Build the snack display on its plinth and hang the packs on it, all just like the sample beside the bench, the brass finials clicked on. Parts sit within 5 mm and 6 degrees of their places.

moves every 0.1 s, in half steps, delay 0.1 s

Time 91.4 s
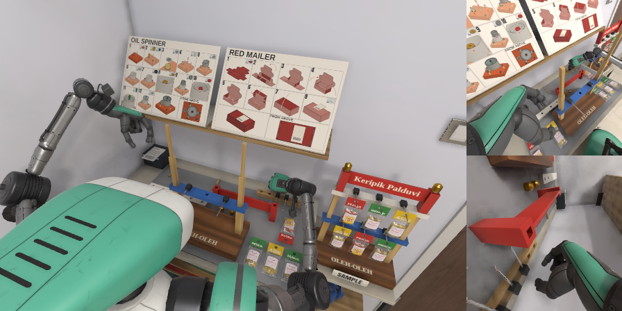C536 R556688448526572565408500538016t515525624i515568625m506543574r490540566l478539560e557676331 L426611420526590466438488423044t515483625i523423626m506424626r490460566l479461560e357623373

hold
hold
R500502500
hold
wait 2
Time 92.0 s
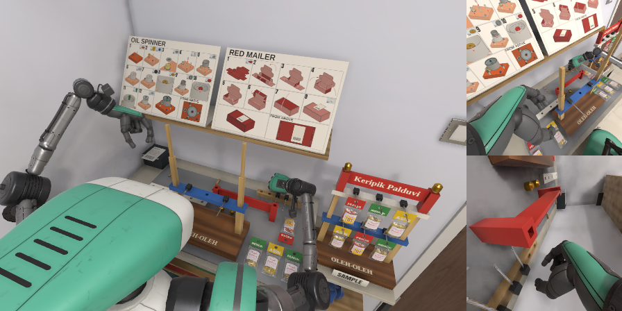C536 R556688448526572565408500538016t515525624i515568625m506543574r490540566l478539560e557676331 L426611420526590466438488423044t515483625i523423626m506424626r490460566l479461560e357623373

R500512500500498500500
R498526501498498501500
R497536500
R499538498
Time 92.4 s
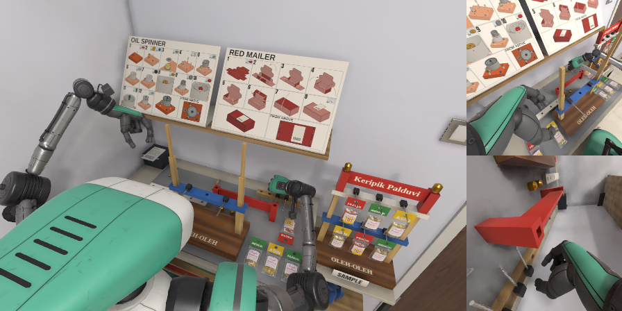C536 R556692448525572564407499537016t515525624i515568625m506543574r490540566l478539560e556676331 L426611420526590466438488423044t515483625i523423626m506424626r490460566l479461560e357623373

R500532500
R500522500
R499512498
hold
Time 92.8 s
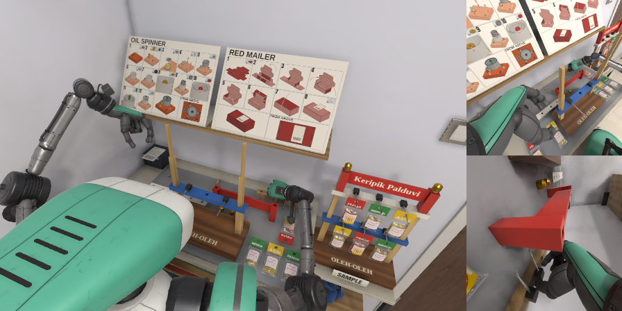C536 R556698448525572564407499537016t515525624i515568625m506543574r490540566l478539560e555679330 L426611420526590466438488423044t515483625i523423626m506424626r490460566l479461560e357623373

R500498500
Rt501502500i500498500
Rt501504500i500496500
Rt500504500i500496500
Rt500504500i500495500
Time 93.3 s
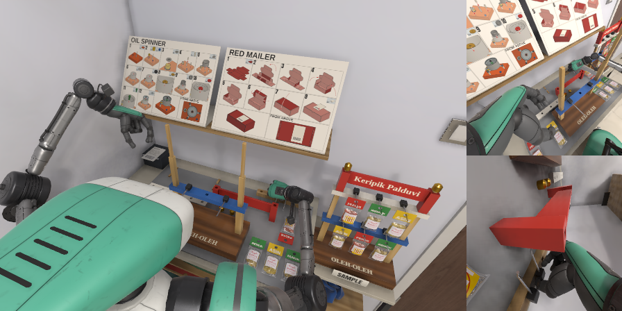C536 R556699448525572564407499537012t515527624i515566625m506543574r490540566l478539560e555679330 L426611420526590466438488423044t515483625i523423626m506424626r490460566l479461560e357623373

Rt500503500i500495500
Rt500498500i500495500
Rt500498500i500495500
R500500500i501495500
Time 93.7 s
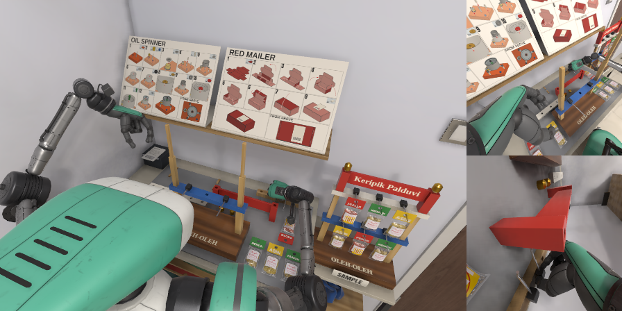C536 R556698448525572564407499537009t515528624i515560626m506543574r490540566l478539560e555679330 L426611420526590466438488423044t515483625i523423626m506424626r490460566l479461560e357623373

Ri501495500
Rt500501500i500498500
Rt501508498i501494497m500500499l501500499
Rt501515496i502488495m500500497r500500497l501500497
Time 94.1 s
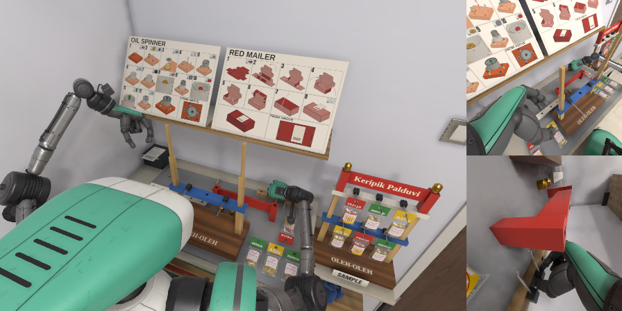C536 R556699448525572564407499537009t515526624i516557626m506543574r490540566l478539560e555679330 L426611420526590466438488423044t515483625i523423626m506424626r490460566l479461560e357623373

Rt502519495i503484493
R502498499m500500497r500500497
R503498497m500500497r500500497l500500497
Rm500500497
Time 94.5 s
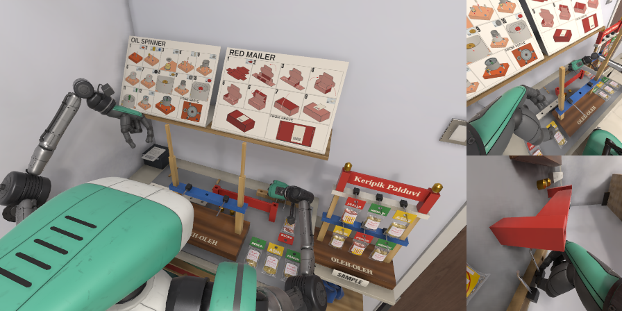C536 R556699448525572564407499537006t515529624i516557625m506544571r490540562l479539557e555679330 L426611420526590466438488423044t515483625i523423626m506424626r490460566l479461560e357623373

Rm500500497r500500497
R503500500t501516496m500500497r500500497l501501498
hold
R502500499m500500497r500501498l500501498
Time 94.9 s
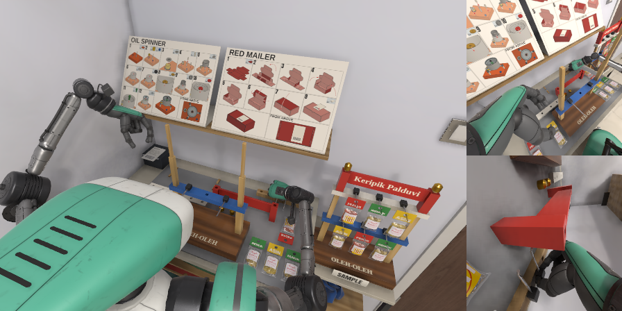C536 R557699448525572564407499537006t515530624i516557625m507544567r491540559l479540554e555679330 L426611420526590466438488423044t515483625i523423626m506424626r490460566l479461560e357623373

hold
R502496499
R502484499t502515495m500501498r499501499l500501499
R502468499
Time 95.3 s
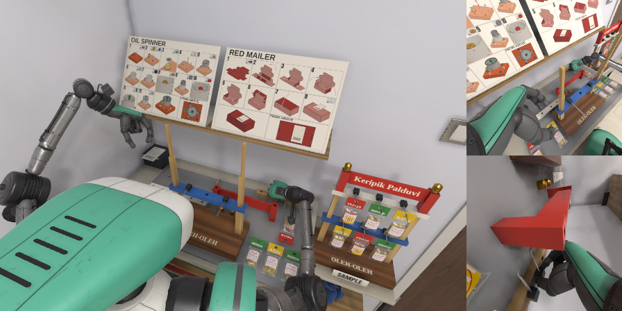C536 R557698448525572564407499537006t515530624i516557625m507544565r491541557l479541552e555679330 L426611420526590466438488423044t515483625i523423626m506424626r490460566l479461560e357623373

R502454499
R498446494498498501500r500501499
R490430482500496506500
R481414469501496510500
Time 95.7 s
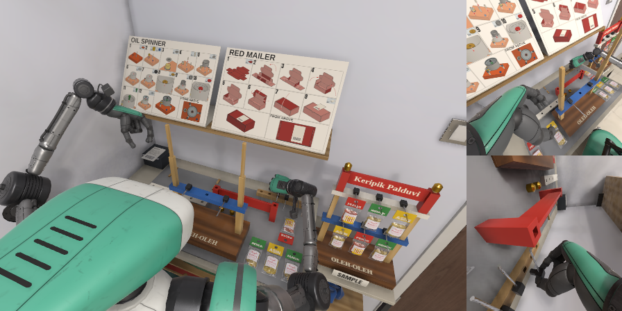C536 R556688447524573564407499537007t516529624i516557625m507545563r490542556l478541552e557676331 L426611420526590466438488423044t515483625i523423626m506424626r490460566l479461560e357623373

R476408454499496511500
R473410444499494514500
R473412436499494514500
R473416433499494514500
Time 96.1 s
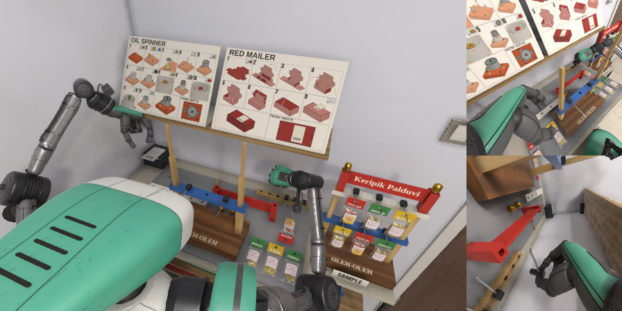C536 R551668437515574565406490533007t516529624i516557625m507545563r490542556l478541551e561673328 L426611420526590466438488423044t515483625i523423626m506424626r490460566l479461560e357623373

R472418432501494513500
R472420432501496513500e511494482
R471422430498496513500
R469422429498496513500
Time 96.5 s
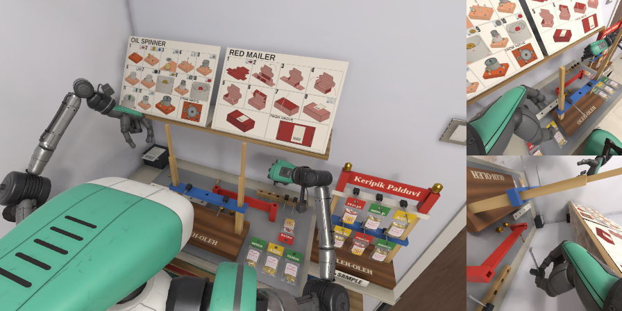C536 R544651422507575566406482530007t516529624i516557625m507545563r490542556l478541551e565671322 L426611420526590466438488423044t515483625i523423626m506424626r490460566l479461560e357623373

R468422427499496511500
R467424425499496508500
R464426425499498508500
R460428426499498508500
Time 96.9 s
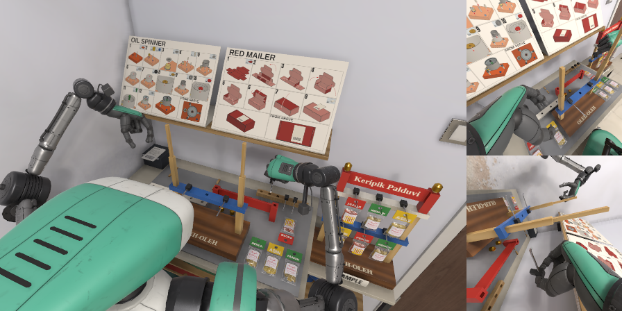C536 R537634406500575566407475528007t516529624i516557625m507545563r490542556l478541551e568668320 L426611420526590466438488423044t515483625i523423626m506424626r490460566l479461560e357623373

R454428429
R448432431498500504500
R438438438497502500500
R423448448499502496500
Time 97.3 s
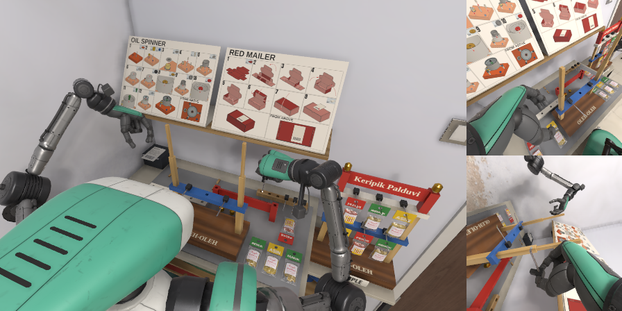C536 R526619390497576565408472528006t516529624i516557625m507545563r490542556l478541551e571662320 L426611420526590466438488423044t515483625i523423626m506424626r490460566l479461560e357623373

R407468470501504492500
R398492493499506487500e500438543
R400516519500506484500
R405538540501504483500
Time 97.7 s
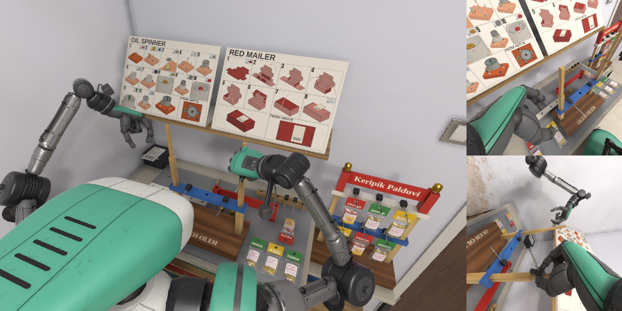C536 R507614385507576565407481532006t516529624i516557625m507545563r490542556l478541551e573648325 L426611420525590466438488423044t515483625i523423626m506424626r490460566l479461560e357623373

R416554552502504485500
R424562556501504486500
R432570556502502487500
R438576557502502487500
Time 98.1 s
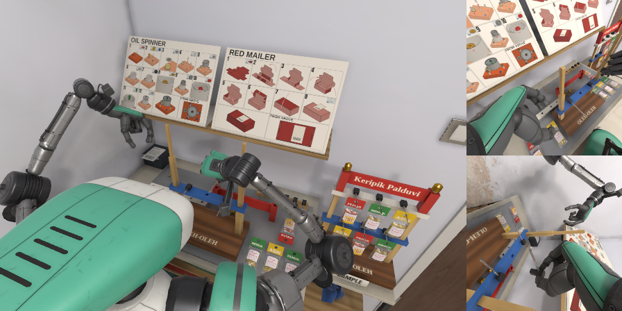C536 R490626396519575564407492536006t516529624i516557625m507545563r490542556l478541551e566644340 L426611421525590466438488423044t515483625i523423626m506424626r490460566l479461560e357623373

R447582552502502490500
R457586545501500492500
R474574528500500494500
R486554515
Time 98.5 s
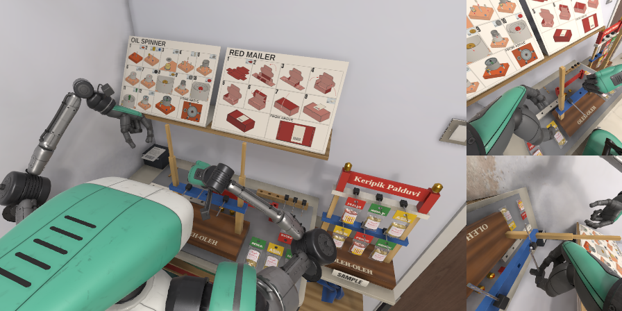C536 R480644407525573564407499537006t516530624i516557625m507545563r490542556l478541551e559650347 L426611421525590466438488423044t515483625i523423626m506424626r490460566l479461560e357623373

R494530505
R498512501
hold
R500500500
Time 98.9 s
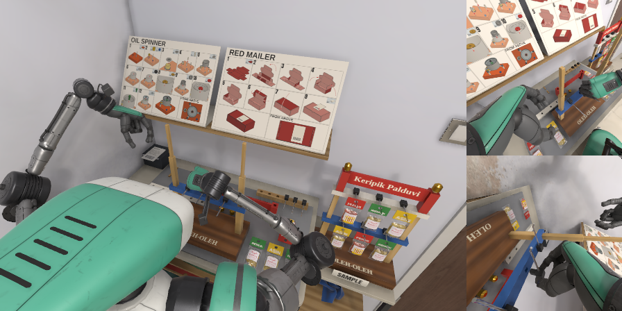C536 R479649408526572564407499538006t516529624i516557625m507545563r490542556l478541551e558654346 L426611420526590466438488423044t515483625i523423626m506424626r490460566l479461560e357623373

R500498500502500499500
R498500501
R497502500502502499500
R497504500
R500506500
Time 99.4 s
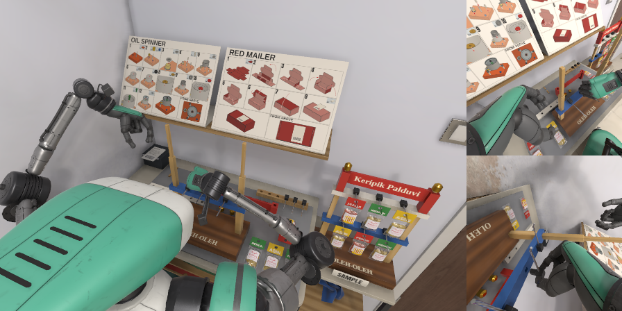C536 R479649408526572565408500538006t516529624i516557625m507545563r490542556l478541551e558654347 L426611420526590466438488423044t515483625i523423626m506424626r490460566l479461560e357623373

R500508500
R500508500
R500508500
R500508500
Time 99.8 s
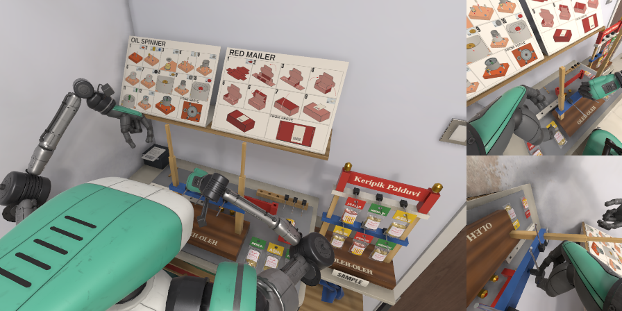C536 R478651408527571565408500538006t516529624i516557625m507545563r490542556l478541551e558655346 L426611420526590466438488423044t515483625i523423626m506424626r490460566l479461560e357623373

R499508498
R499508498
hold
hold
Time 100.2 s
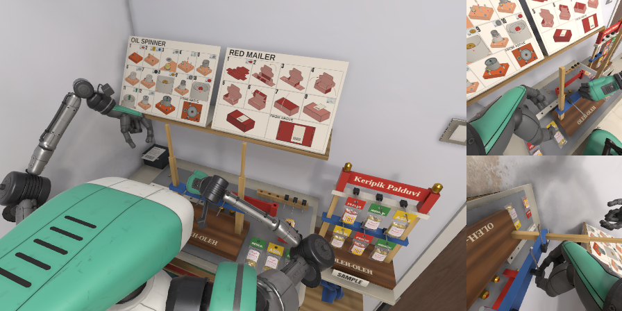C536 R478653408527571565408500538006t516529624i516557625m507545563r490542556l478541551e559656346 L426611420526590466438488423044t515483625i523423626m506424626r490460566l479461560e357623373

hold
R502508499
R502514499501500502500
R502516499
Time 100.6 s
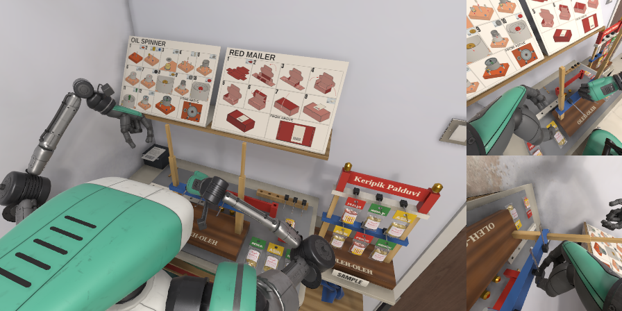C536 R479654408527571565408500538006t516530624i516557625m507545563r490542556l478541551e559656345 L426611420526590466438488423044t515483625i523423626m506424626r490460566l479461560e357623373

R502514499
hold
R500504500
hold
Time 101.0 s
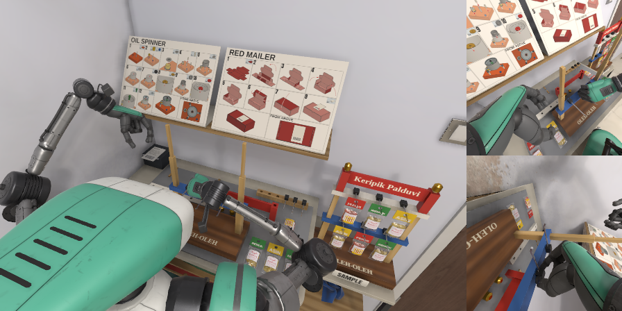C536 R479656408526571565408499538006t515530624i516557625m507545563r490542556l478541551e560657343 L426611420526590466438488423044t515483625i523423626m506424626r490460566l479461560e357623373

hold
Rt501512497i502488496r500501500
R500500500t500504499i500496499
Rt500499500i500501500r500499500
Rt500499500i500501500r500499500
Rt500498500i500502500
Rt501498500i500502500
Rt501496500i500504500
Rt500497500
Rt500499500
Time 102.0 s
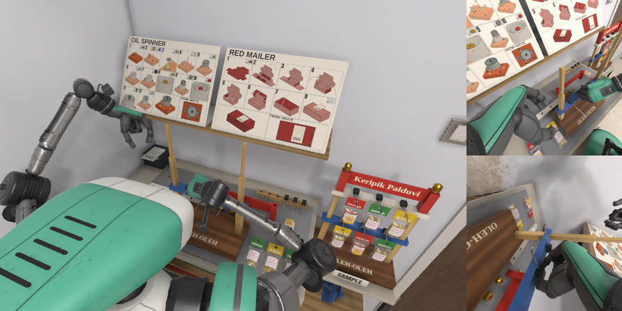C536 R479657408526571565408499538013t515525624i516561625m507545563r490542556l478541551e560657343 L426611420526590466438488423044t515483625i523423626m506424626r490460566l479461560e357623373

Rt500501500i499502500
Rt500502500i499502499
Rt500502500
Ri500499500
hold
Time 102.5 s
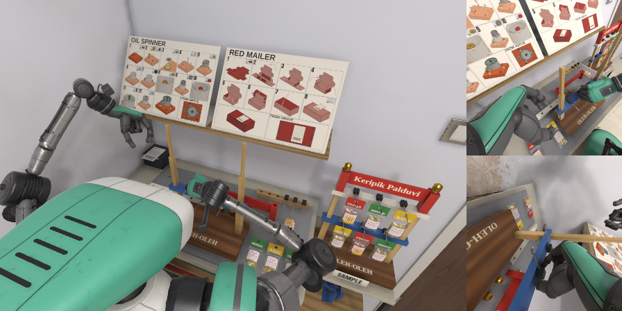C536 R479657408526571565408499538013t515526624i515564625m507545563r490542556l478541551e560658343 L426611420526590466438488423044t515483625i523423626m506424626r490460566l479461560e357623373

Rt500501500
hold
hold
R495486486t500499500i500504500m500499504r500500503l500499501 L499514508503498503500
R489470472r500499504l500498505 L502534517507494505500t500501500m500499500
